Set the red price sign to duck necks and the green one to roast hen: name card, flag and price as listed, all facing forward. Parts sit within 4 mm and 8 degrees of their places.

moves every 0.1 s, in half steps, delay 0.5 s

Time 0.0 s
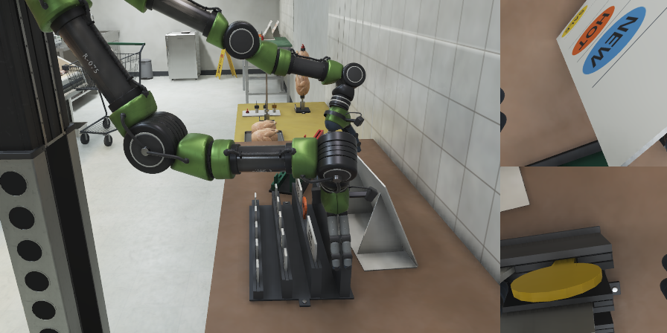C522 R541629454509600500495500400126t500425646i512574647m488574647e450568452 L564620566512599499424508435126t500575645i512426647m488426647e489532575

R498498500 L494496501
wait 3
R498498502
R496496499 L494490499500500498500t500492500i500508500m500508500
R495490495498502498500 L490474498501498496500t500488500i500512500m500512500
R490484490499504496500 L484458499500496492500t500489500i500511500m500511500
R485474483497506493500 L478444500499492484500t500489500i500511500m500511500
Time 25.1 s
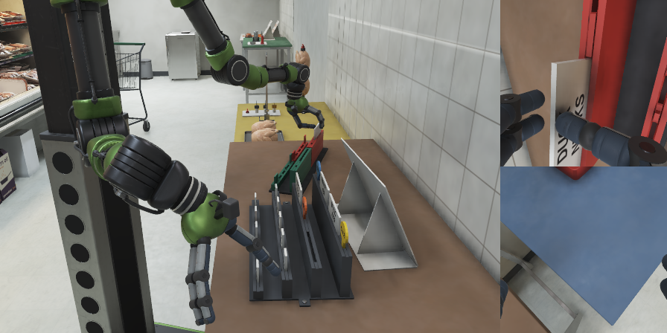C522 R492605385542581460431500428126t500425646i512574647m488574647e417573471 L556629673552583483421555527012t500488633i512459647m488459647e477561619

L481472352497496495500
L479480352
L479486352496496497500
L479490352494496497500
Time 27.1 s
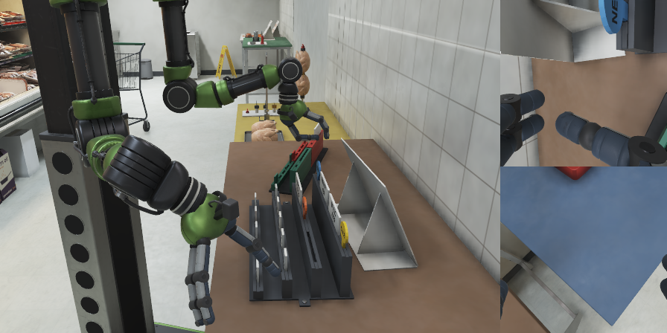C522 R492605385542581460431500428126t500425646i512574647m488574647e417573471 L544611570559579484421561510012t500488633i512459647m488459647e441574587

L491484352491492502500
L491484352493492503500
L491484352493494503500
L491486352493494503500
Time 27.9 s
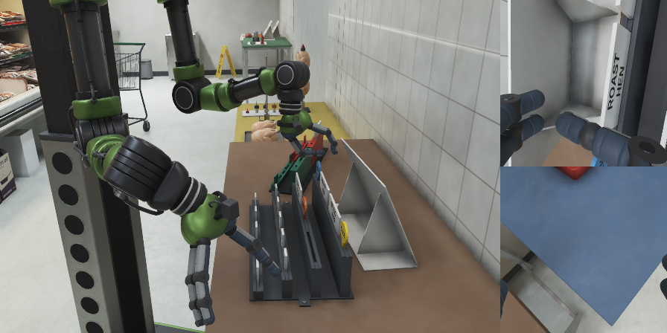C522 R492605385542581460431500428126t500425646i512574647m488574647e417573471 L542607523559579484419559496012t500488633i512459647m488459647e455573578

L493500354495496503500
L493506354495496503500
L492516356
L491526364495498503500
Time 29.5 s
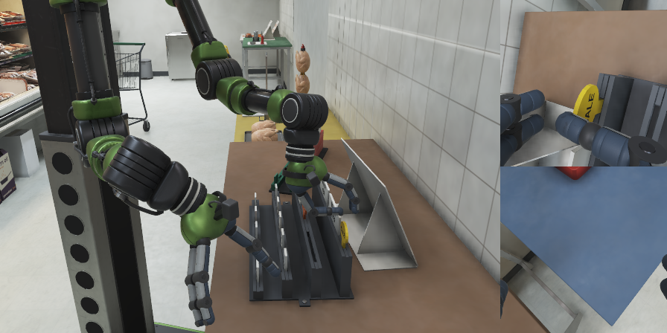C522 R491605385542581460431500428126t500425646i512574647m488574647e417573471 L540614456556581483417555488012t500488633i512459647m488459647e475554539

hold
hold
hold
hold
L500514502
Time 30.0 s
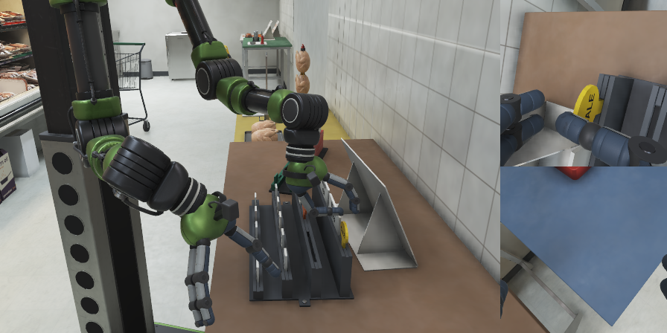C522 R491606385542581460431500428126t500425646i512574647m488574647e417573471 L540614456556581483417555488012t500488633i512459647m488459647e475554540

L500528502
L497542504
L497546504
L501542504
L506534503
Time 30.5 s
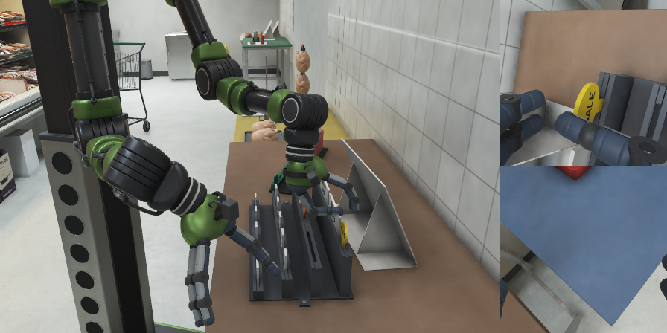C522 R491606385542581460431500428126t500425646i512574647m488574647e417573471 L540614456556581483417555488012t500488633i512459647m488459647e475554540

hold
hold
hold
hold
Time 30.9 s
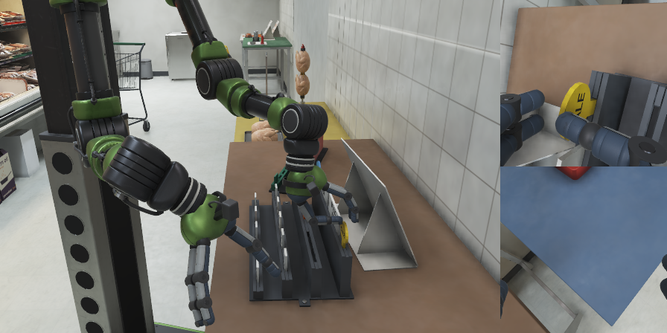C522 R491606385542581460431500428126t500425646i512574647m488574647e417573471 L540621456556581483417555488012t500488633i512459647m488459647e475554539

Li500508500m500508500
Li500504501m500505501
Li500504502m500504502
Li500504502m500504502
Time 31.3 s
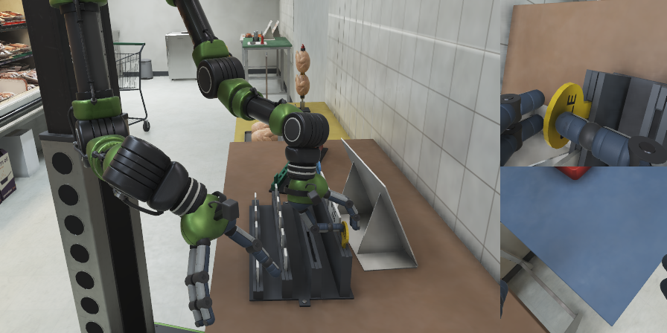C522 R491606385542581460431500428126t500425646i512574647m488574647e417573471 L541624456556581483417555488012t500488633i512459647m488459647e476553538

hold
Li500505501m500505501
Li500506500m500506500
Li500506500m500506500
Li500507500m500507500
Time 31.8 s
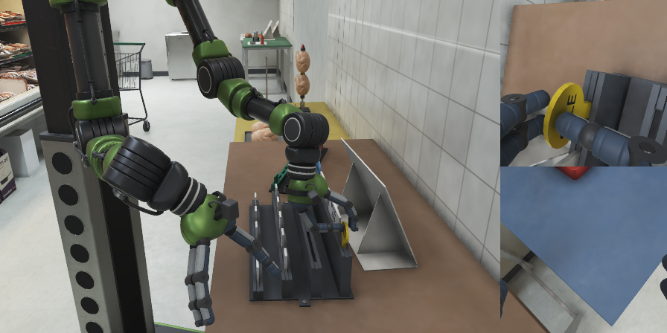C522 R491606385542581460431500428126t500425646i512574647m488574647e417573471 L541624456556581483417555488007t500488633i512464648m488464648e476553538

Li500506500m500506500
Li500506500m500507500
Lt500501500i500507499m500507499
Li500507499m500507499
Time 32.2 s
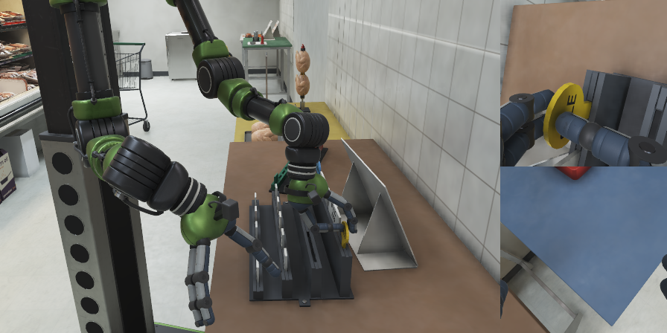C522 R491606385542581460431500428126t500425646i512574647m488574647e417573471 L541624456556581483417555488001t500488633i512470649m488470649e476553538

hold
L499490504t500499500
L500470502t500498500
L499440508t500497499
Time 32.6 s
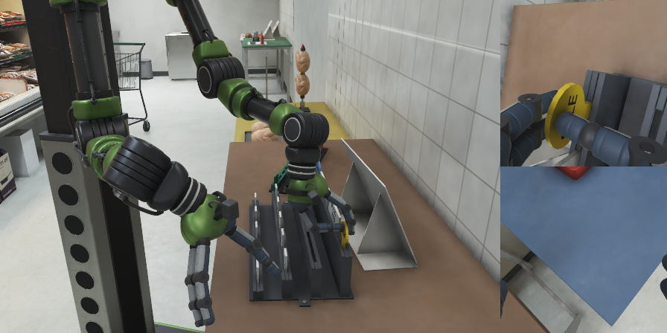C522 R491605385542581460431500428126t500425646i512574647m488574647e417573471 L541624456556581483417555488000t500488633i512475649m488475649e476553538

L494408519
L490394545500500498500
L484394576501502496500
L482410608501504494500
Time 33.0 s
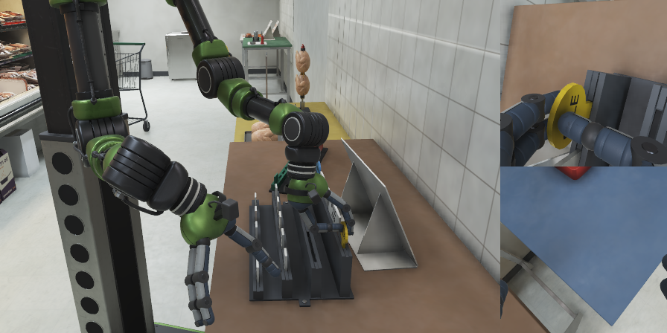C522 R491606385542581460431500428126t500425646i512574647m488574647e417573471 L541623457556581483417555488000t500490634i512477649m488477649e476553539

L480432630501506494500
L481452645503506494500
L480470651503506494500
L483482656503506493500
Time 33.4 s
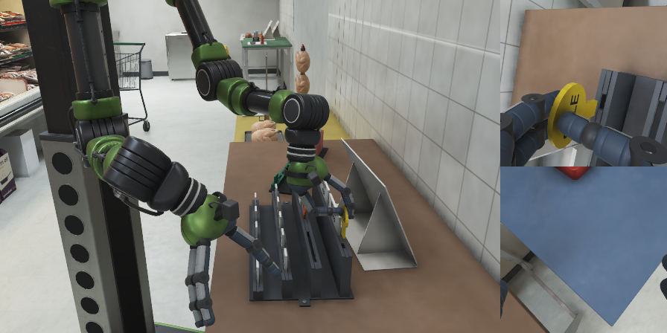C522 R492606385542582460431500428126t500425646i512574647m488574647e417573471 L541610460556581483417555488000t500489634i512477649m488477649e473558544

L485494656503508493500
L487500656503508493500
L489504657503508493500
L491506655503506493500
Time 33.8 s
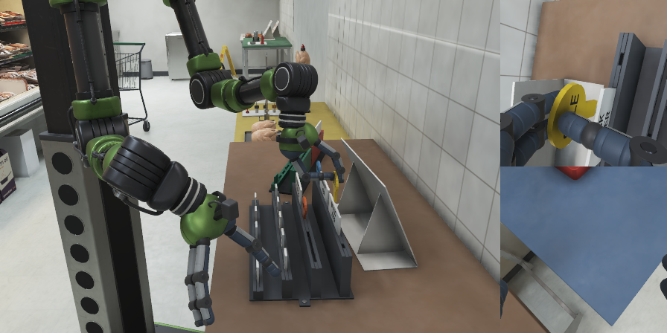C522 R491605385542581460431500428126t500425646i512574647m488574647e417573471 L538599479558579481419558491000t500489634i512477649m488477649e466567559

L493508655503506493500
L497510656503506493500
L498512654503508493500
L499514655503508493500
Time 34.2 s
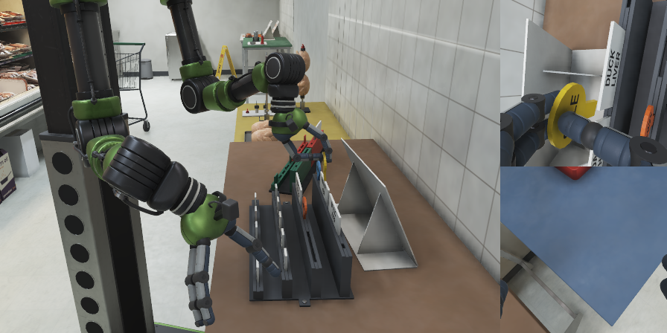C522 R491605385542581460431500428126t500425646i512574647m488574647e417573471 L535598503560577480421561495000t500489634i512477649m488477649e456572575

L502514653503508494500
L504516653503506494500
L506516654503506494500
L506516654505506495500
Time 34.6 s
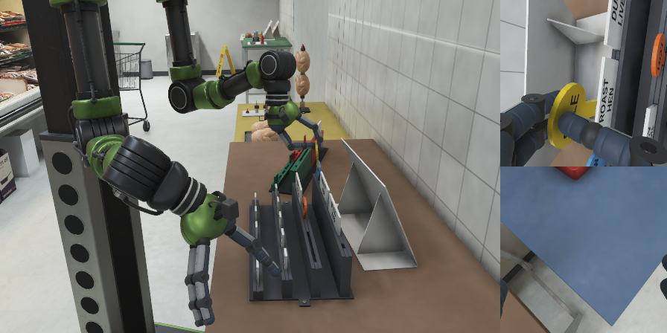C522 R491605385542581460431500428126t500425646i512574647m488574647e417573471 L534599528562575478423564499000t500489634i512477649m488477649e444574586

L508516652505508495500
L510516652505508497500
L514516653505506497500
L516516654503506496500
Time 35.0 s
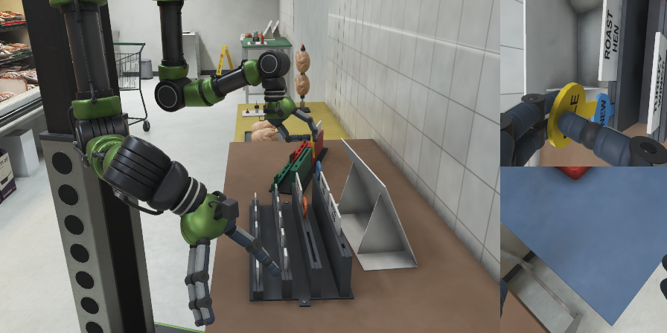C522 R491605385542581460431500428126t500425646i512574647m488574647e417573471 L535602552564573476425566503000t500489634i512477649m488477649e433573590

L518516654502506498500
L520516654502506498500
L522516655504506501500
L524518655504506503500
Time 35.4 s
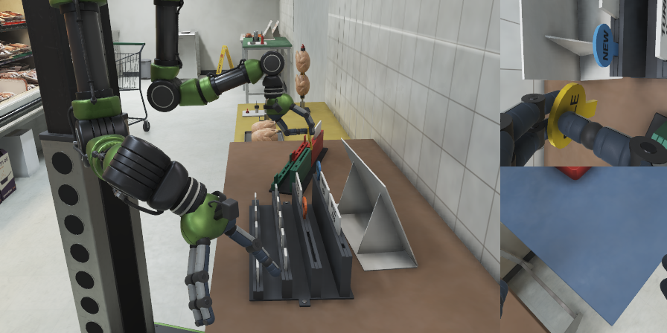C522 R491605385542581460431500428126t500425646i512574647m488574647e417573471 L536604575564572474427568508000t500489634i512477649m488477649e430573586

L524518655503506505500
L526520653501506506500
L527522651500506508500
L529526648500506512500
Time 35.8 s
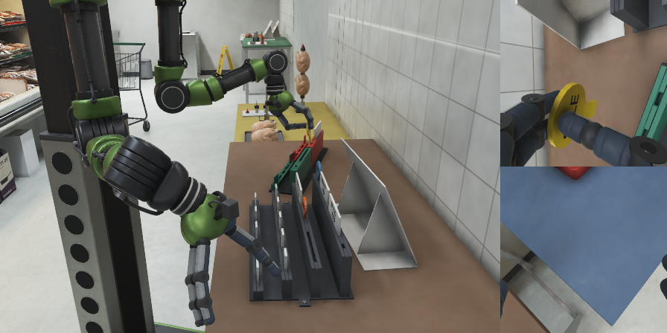C522 R492605385542581460431500428126t500425646i512574647m488574647e417573471 L539607599564572472428569511000t500489634i512477649m488477649e438574585

L530534644499506516500
L527544625498506520500
L521554595496504522500
L511550559496502520500
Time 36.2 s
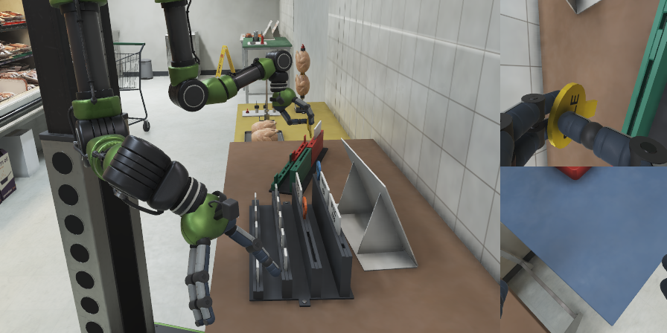C522 R492605385542581460431500428126t500425646i512574647m488574647e417573471 L543610623561573470427567515000t500489634i512477649m488477649e452573593

L504534531497500514500
L500516512
hold
hold
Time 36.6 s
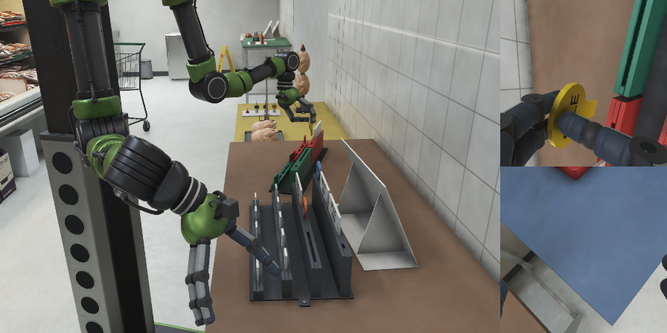C522 R492605385542581460431500428126t500425646i512574647m488574647e417573471 L547616645553578467422561517000t500489634i512477649m488477649e466569607

L498498500502500500500
hold
hold
L500508500
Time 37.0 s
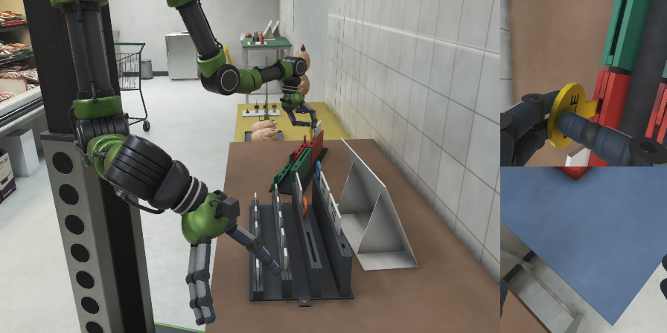C522 R492605385542581460431500428126t500425646i512574647m488574647e417573471 L548622651547581465418555516000t500489634i512477649m488477649e470566611

L500516500
L500524500
L500526502
L500528502
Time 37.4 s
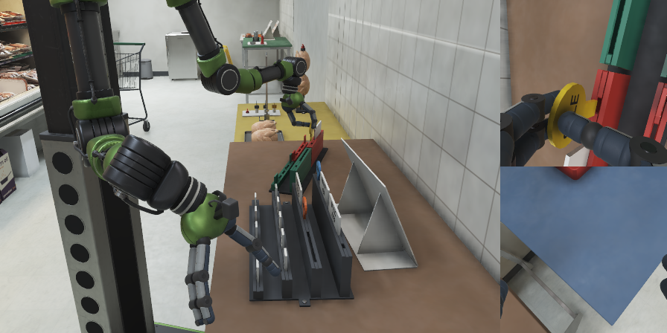C522 R492605385542581460431500428126t500425646i512574647m488574647e417573471 L548622651547581466418555516000t500489634i512477649m488477649e471566611

L498526500
L498518500
hold
hold
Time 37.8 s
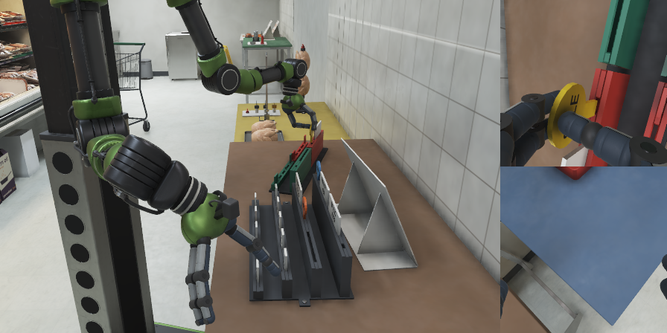C522 R492605385542581460431500428126t500425646i512574647m488574647e417573471 L549625651547581466418555516000t500489634i512477649m488477649e471566611

hold
hold
hold
hold
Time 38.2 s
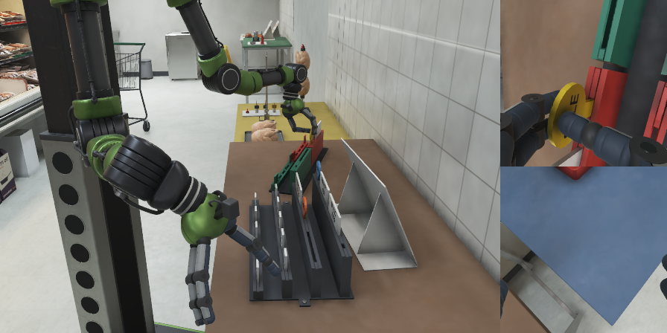C522 R492605385542581460431500428126t500425646i512574647m488574647e417573471 L549629651547581465418555516000t500489634i512477649m488477649e471566612

L496500497
hold
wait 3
Lt500498499i500492501m500492501
Lt500497498i500491501m500491501
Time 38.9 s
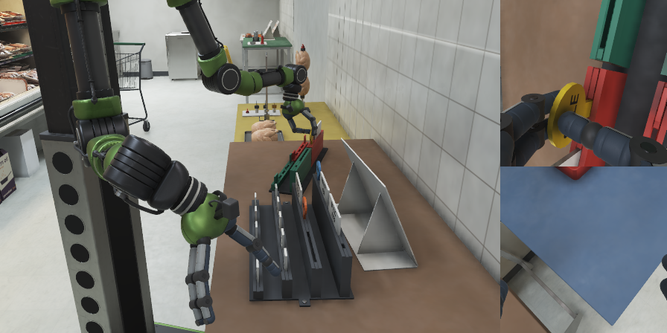C522 R492605385542581460431500428126t500425646i512574647m488574647e417573471 L549629651547581466418555516000t500489634i512477649m488477649e471566611

Lt500497497i500490501m500490501
Lt500500499i500494500m500494500
Lt500501501i500496499m500496499
Li500496499m500496499
Lt500501501i500496498m500496498
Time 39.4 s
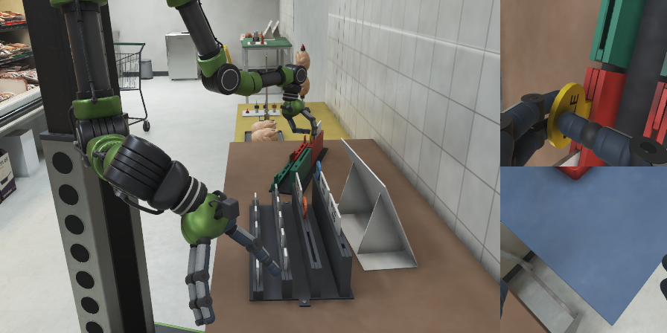C522 R492605385542581460431500428126t500425646i512574647m488574647e417573471 L548629651547581466418555516000t500488633i512473650m488473650e471566611

Li500496498m500496498
Li500496498m500496498
Li500496498m500496498
hold
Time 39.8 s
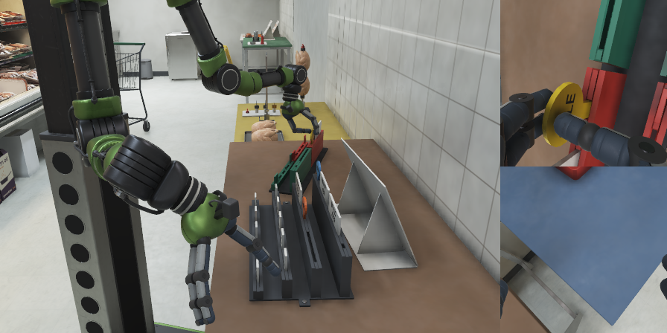C522 R492605385542581460431500428126t500425646i512574647m488574647e417573471 L548629651547581466418555516005t500487632i512466650m488466650e471566611

hold
hold
L494478501
L492460500
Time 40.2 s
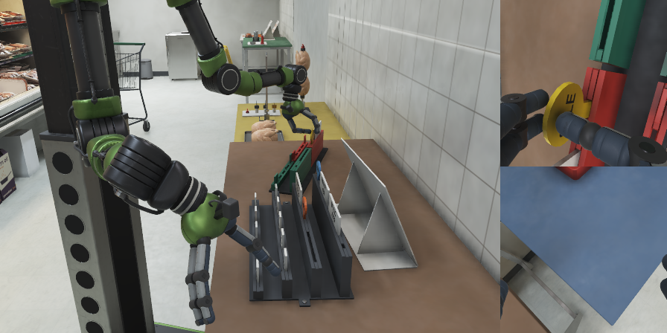C522 R492605385542581460431500428126t500425646i512574647m488574647e417573471 L548629651547581466418555516010t500488633i512461648m488461648e471566611

L487448495500500498500
L483450485501500496500
L474460456503498494500
L465470426505498493500
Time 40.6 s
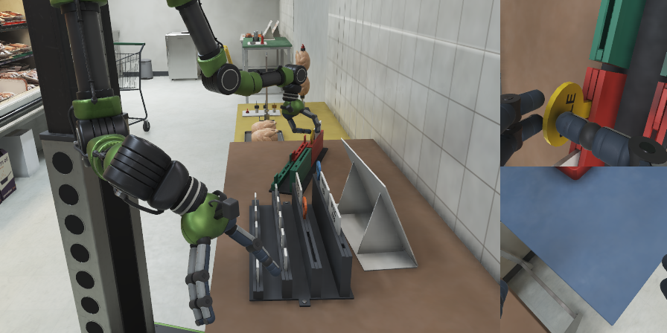C522 R492605385542581460431500428126t500425646i512574647m488574647e417573471 L548629651547581466418555516012t500488633i512459647m488459647e471566611

L457480394508496491500
L448488374510494492500
L444494363510490492500
L443496359512488492500
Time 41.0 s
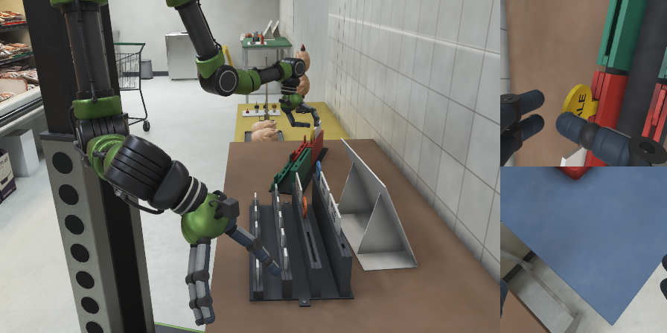C522 R492605385542581460431500428126t500425646i512574647m488574647e417573471 L546621649548581466419556516012t500488633i512459646m488459647e468568609

L443500359513486494500
L443502359517484495500
L443508361519482497500
L441510361521480498500
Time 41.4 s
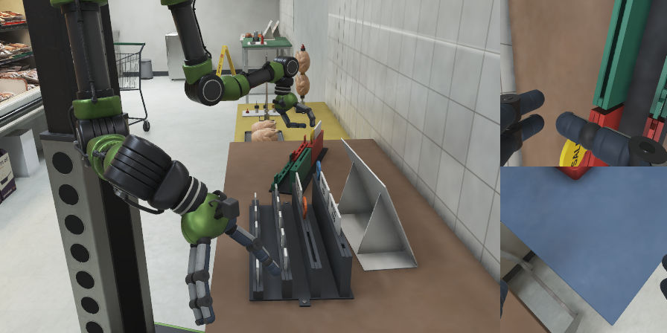C522 R492605385542581460431500428126t500425646i512574647m488574647e417573471 L540619631553580472420558517012t500488633i512459646m488459647e453573595

L441514361523478498500
L440518363523478498500
L440522365520480500500
L442524365518482501500
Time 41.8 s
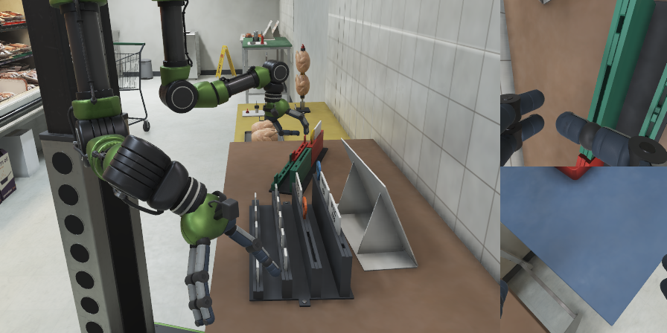C522 R491605385542581460431500428126t500425646i512574647m488574647e417573471 L531619608557581485420558515012t500488633i512459646m488459647e434574584

L444526365514486501500
L444528365512488500500
L446532366510490500500
L447534370508492501500
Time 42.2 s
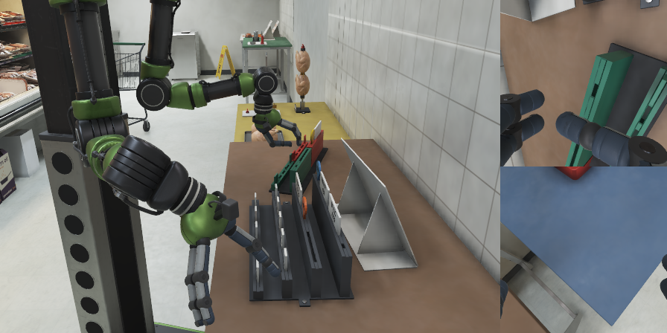C522 R491605385542581460431500428126t500425646i512574647m488574647e417573471 L523622586557582503419557513012t500488633i512459646m488459647e419571589

L454534388506494501500
L463534414504496503500
L477526447
L487516471
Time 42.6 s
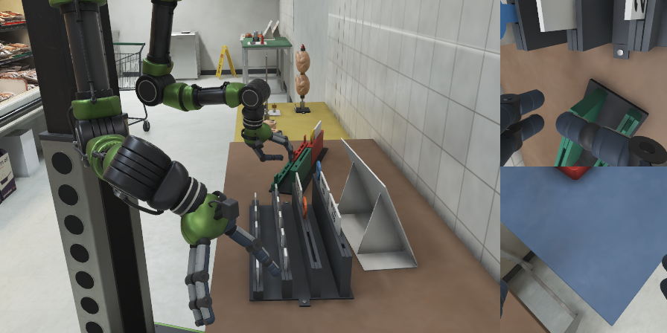C522 R492605385542581460431500428126t500425646i512574647m488574647e417573471 L514626565557581514418556512012t500488633i512459646m488459647e422571599

hold
hold
hold
hold
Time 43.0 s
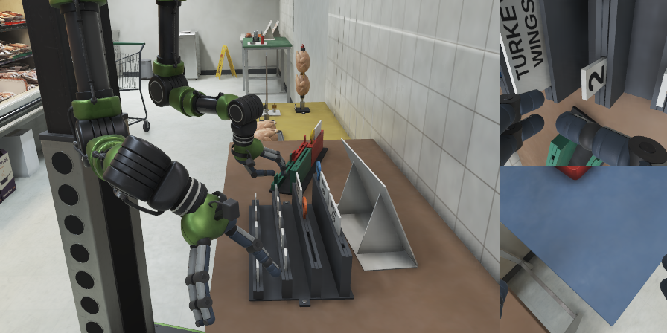C522 R492606385542582460431500428126t500425646i512574647m488574647e417573471 L508631550556581519417555511012t500488633i512459646m488459647e431573599

L502512502
L502528502
L502542502
L500546502
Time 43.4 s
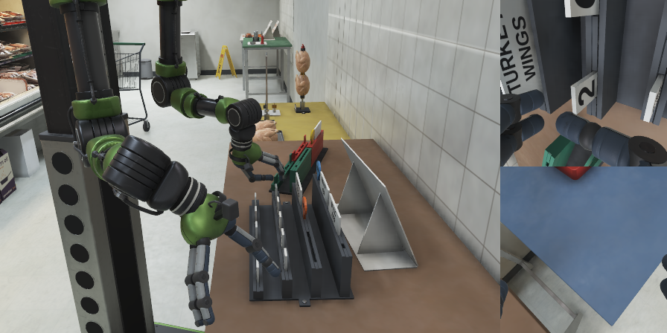C522 R491605385542581460431500428126t500425646i512574647m488574647e417573471 L508632548556581518417555511012t500488633i512459646m488459647e431573599

L504542503
L506534501
hold
hold
hold
